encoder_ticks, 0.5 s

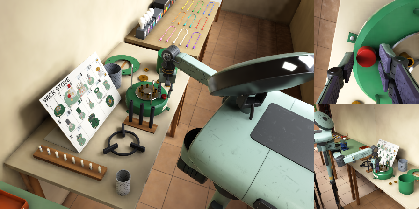R joints 91 96 -80 94 -83 99 -121, 611 -366 101, 0 0 -100, 82 57 0, 37. Torso joints 618. Base. Camera 93 538 959, 39 -63 -67, -80 -60 10
3084,3144,1139,3118,1106,3180,674,37,618,0,0,2048

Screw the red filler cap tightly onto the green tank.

3085,3150,1133,3118,1113,3173,220,0,619,0,0,2048
